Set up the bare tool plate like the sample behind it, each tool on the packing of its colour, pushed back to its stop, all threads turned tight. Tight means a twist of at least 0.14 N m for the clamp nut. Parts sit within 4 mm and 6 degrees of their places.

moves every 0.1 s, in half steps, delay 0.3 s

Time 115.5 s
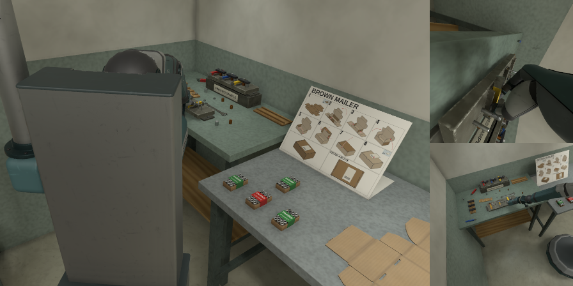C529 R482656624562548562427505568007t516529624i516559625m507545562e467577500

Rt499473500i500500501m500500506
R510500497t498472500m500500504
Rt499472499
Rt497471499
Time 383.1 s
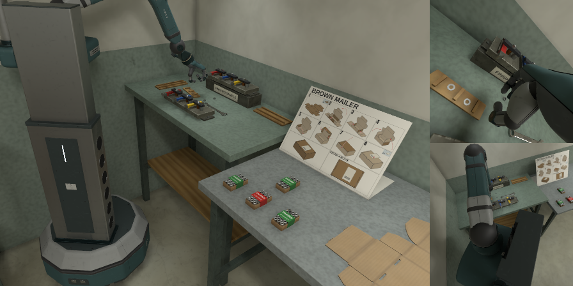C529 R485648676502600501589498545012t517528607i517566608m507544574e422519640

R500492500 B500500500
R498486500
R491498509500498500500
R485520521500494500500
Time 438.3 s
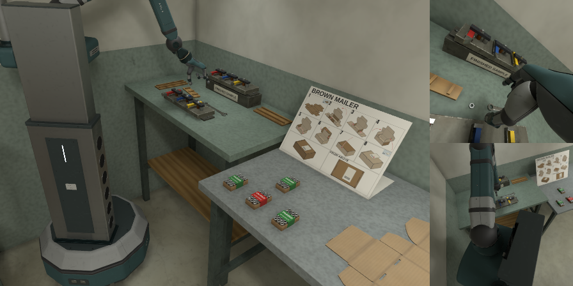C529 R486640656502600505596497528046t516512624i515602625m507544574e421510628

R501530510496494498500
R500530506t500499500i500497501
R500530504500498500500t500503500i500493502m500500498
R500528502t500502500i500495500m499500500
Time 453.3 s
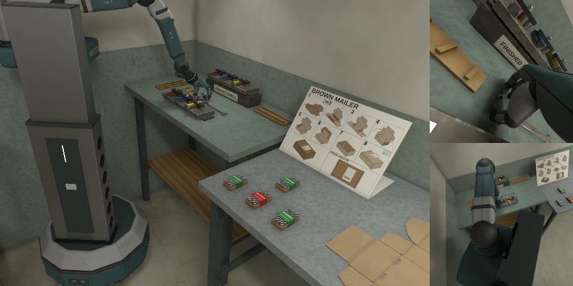C529 R493670663508599493587497549007t517531607i518563608m506543574e430538636

R500502500i500495500
Ri500495500
Ri501495500
Rt500501500i500499500
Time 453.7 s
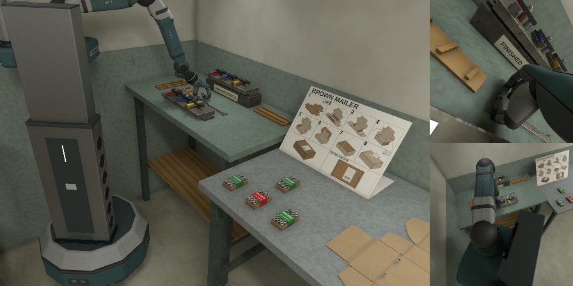C529 R493670663508599493587497549005t517530606i518558608m506543574e430538636

R500504498t501504499i501499499m500500498
Rt501506498i500498498m500500497
R500502500m500500497
Ri500496498m500500497
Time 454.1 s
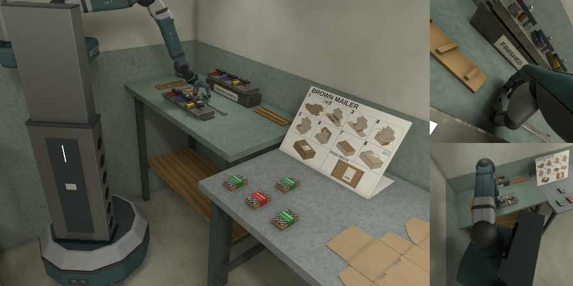C529 R493670664508599493587497549005t517528607i519554608m506543574e430538636

Rm500500497
Rm500500497
hold
Rm500500497
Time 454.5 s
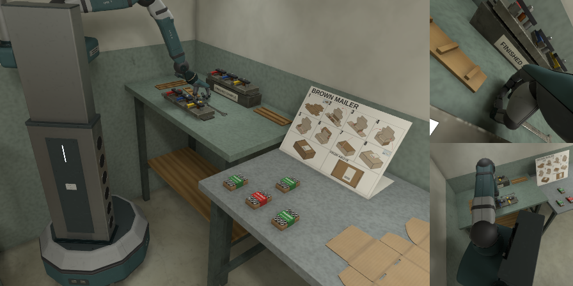C529 R493670663508599493587497549003t518532606i519556608m506543571e430538636

R500496500
R500486500m500500497
R502468500
R500448498t499502499i501494497m500501497
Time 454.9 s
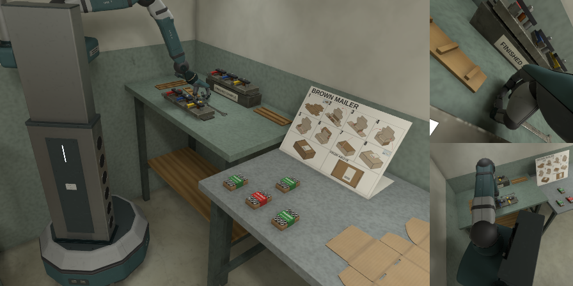C529 R493670663508599493587497549003t518532606i519556608m506543567e430538636

R495432492500502502500
R483424477500504502500
R471436458500508502500
R456460437502510502500
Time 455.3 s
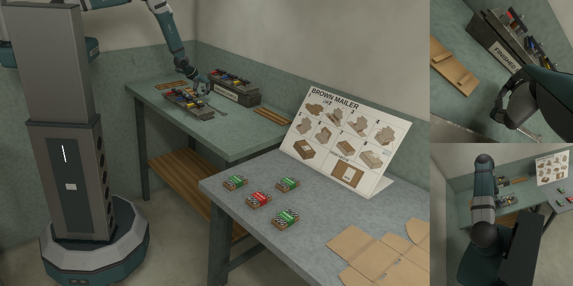C529 R493661663508599493587497549003t518532607i518556608m506544564e429533635

R448484429502512502500
R452496433500512502500
R460500441500510502500
R467500452500508500500
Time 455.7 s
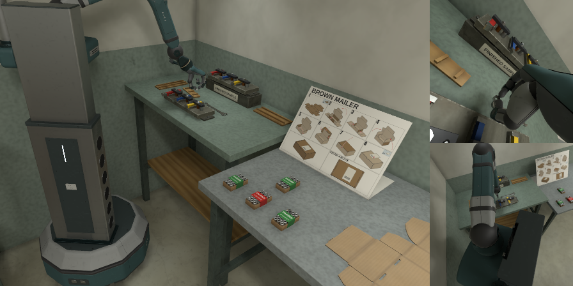C529 R485650653506600493590497543002t518532607i519555608m506544563e425518630

R474502462500506500500
R484502473500506502500
R491500483
hold
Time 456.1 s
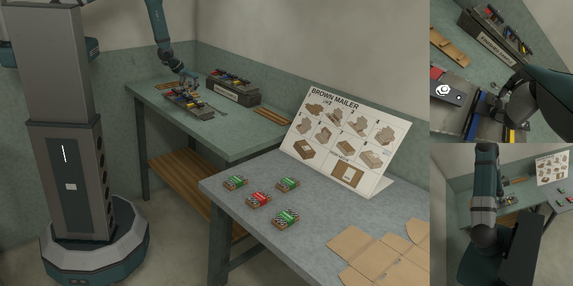C529 R477650642505600493593497537002t518532607i519555608m506544563e424514625

hold
hold
R500502498504506498500
R502502496508510495500
R502502496512516493500
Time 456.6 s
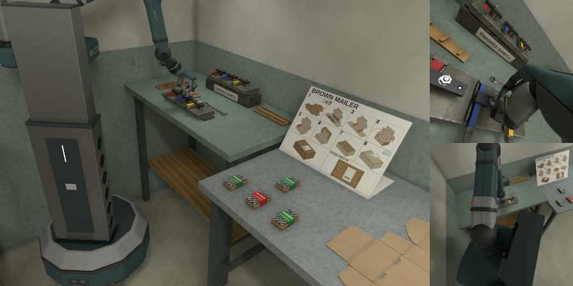C529 R475650639504600493594498535002t518532607i519555608m506544563e424513623

R502504494517518491500
R502504494517518491500
R502504494512514493500
R502506496506508496500
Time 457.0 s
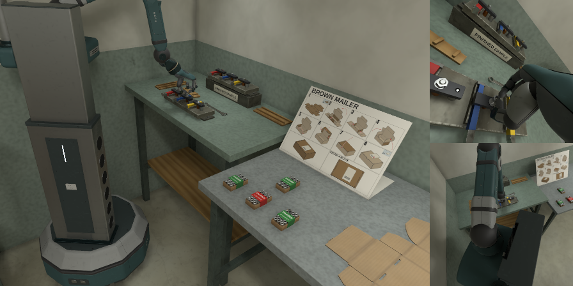C529 R476650639507600499596494528002t518532607i519555608m506544563e425514623

R500508498
R500506500
R500504500500500500500t500503499i500496499m500501500
Ri500497500
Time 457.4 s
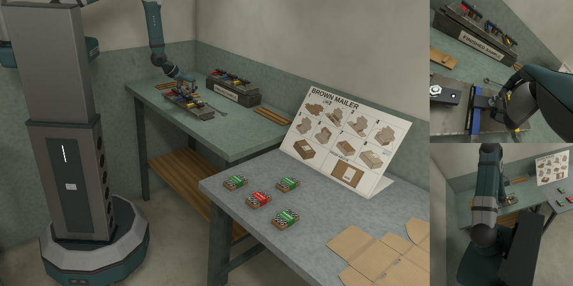C529 R476651638512599507598487517002t518533607i519555608m506544563e426516622

Rt500504501i500501502m500499512
Rt500504501
Rt500504501
Rt500502500i499502500m500500502
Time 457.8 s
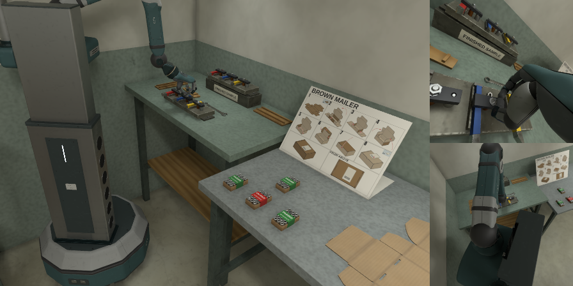C529 R476652638512599507598487517000t518535605i520549606m506545563e427517622

R500494500t500492498i498515500m500500501
R500484502t500489500i498513500
R493478516500496500500i499512500
R484476535498490502500t500494501
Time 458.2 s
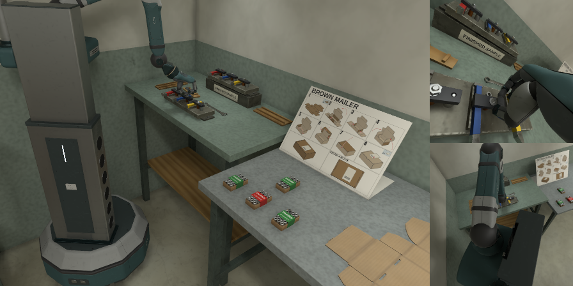C529 R476652638512599507598487517000t518539607i519552608m506543574e427517622

R474484559496484504500
R467492576496478504500
R460498588496476504500
R458498592496474504500
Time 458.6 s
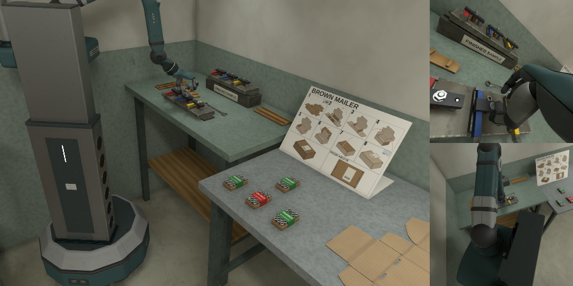C529 R475648641511599507597487521011t517528606i518566608m506543575e424513624

R458500594496472504500
R458500596496472502500
R458500596496474502500
R458498596496474504500
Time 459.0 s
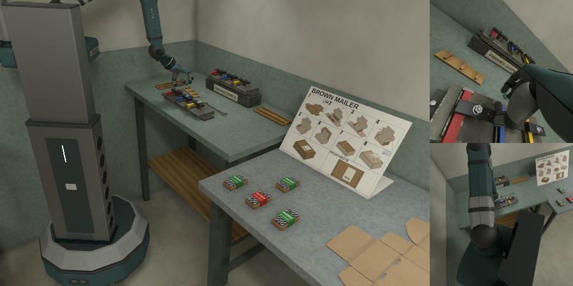C529 R467647658508600505592491537013t518527606i518567608m506543575e419511633

R458506592496476504500
R460518588496476502500
R468538570496482502500
R479556545498488502500
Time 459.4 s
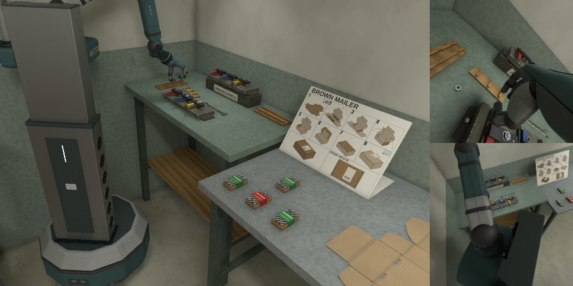C529 R458647677505600502583494555013t518527606i518567608m506543575e414511644

R489558521
R496552508
R498538502
R498526500
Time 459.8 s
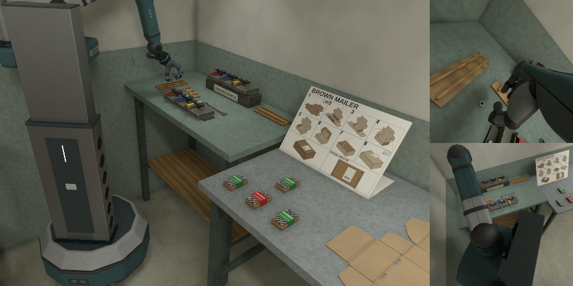C529 R452655692504600500575497566013t518527606i518567608m506543575e412518654

R498516500
hold
hold
R500500500
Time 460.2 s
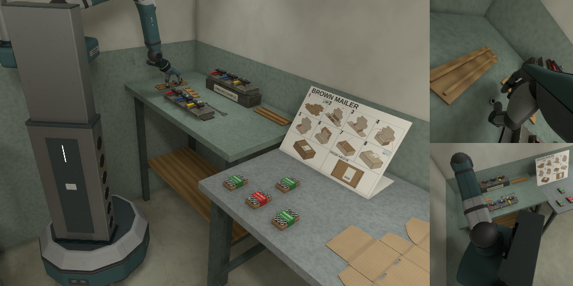C529 R451663692503600500575497567013t518527606i518567608m506543575e414526656

R502508500
R502516500
R502520498
R500520498
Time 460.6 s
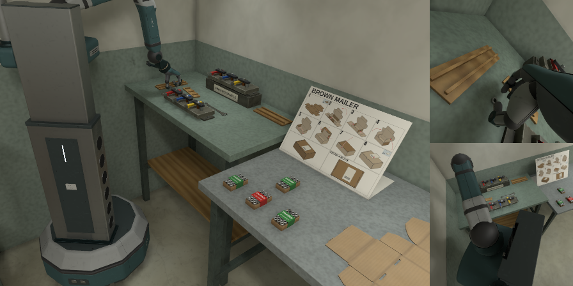C529 R451664693504600500575497567013t518527606i518567608m506543575e414527657

R500518500
R500512500
hold
hold
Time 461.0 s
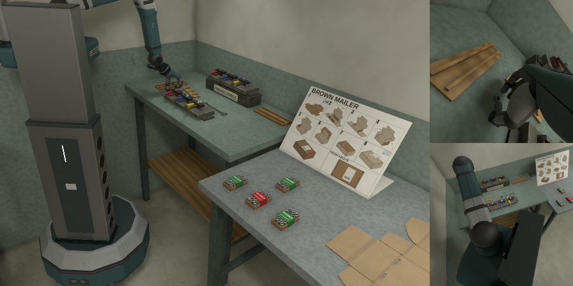C529 R452668692504600500575497566013t518527606i518567608m506543575e415530657

R500500500
hold
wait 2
R500502500
hold
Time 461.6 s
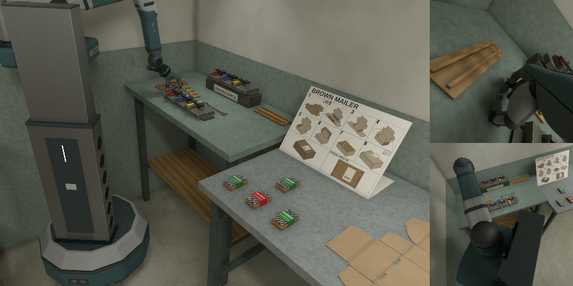C529 R452670692504600500575497566013t518527606i518567608m506543575e415532657

hold
Rt500505500i500495500
R500502500
Ri500495500
Ri500495500
R500504500i500495500
Rt500502500i500495500
Rt500503500i500496500
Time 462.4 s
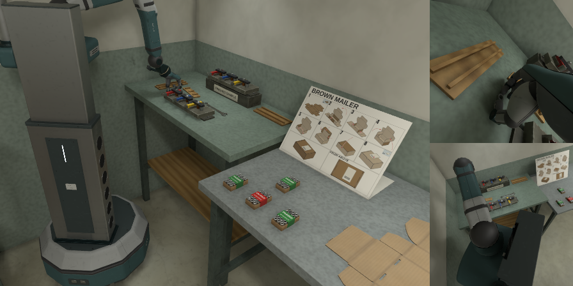C529 R452670692504600500575497566006t518531606i518562608m506543575e415532657

R500502500t500499500i500499500m500500499
Rt500501499i500498499m500500498
Rt501502498i501497498m500500497
Rt501503499m500500497
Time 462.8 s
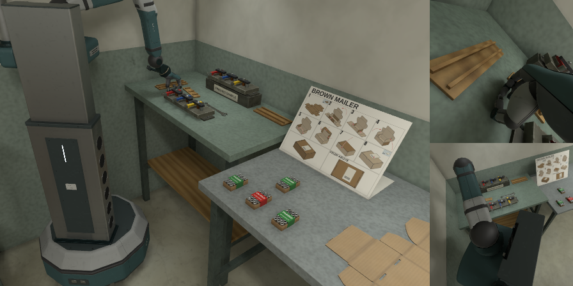C529 R452670693504600500575497566003t517533606i518558608m506543575e415532657

Rt501504499i501496499m500500497
Rt500503499m500500497
Rm500500497
Rm500500497
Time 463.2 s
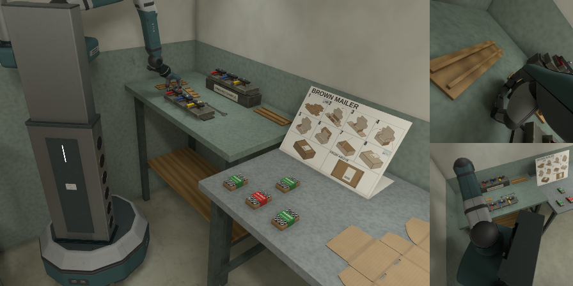C529 R452670693504600500575497566002t518533605i519558607m506543572e415532657

hold
R500496500m500500497
R500488500
R500478500m500500497
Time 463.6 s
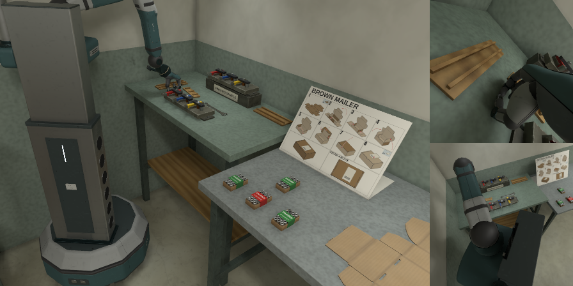C529 R452670693504600500575497566002t518534606i519558608m506543568e415532657

R500472500
R500472500
R500480500m500501499
hold
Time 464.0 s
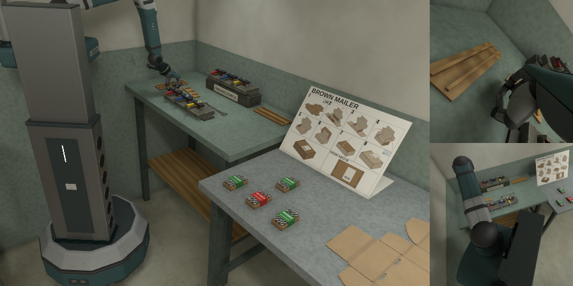C529 R452667693504600500575497566002t518534606i519558608m506543565e415530657

R500498500
hold
hold
R500488500
